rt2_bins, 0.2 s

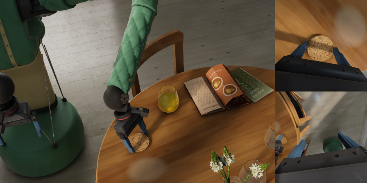R 826 135 983, 0 0 -100, 0 -100 0, 110. L 775 510 765, 24 25 -94, 71 -71 0, 87. Camera 1668 397 1866, -72 11 -69, 23 97 -9

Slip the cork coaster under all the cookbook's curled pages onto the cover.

0 128 128 128 128 128 128 0 125 132 150 128 128 126 77
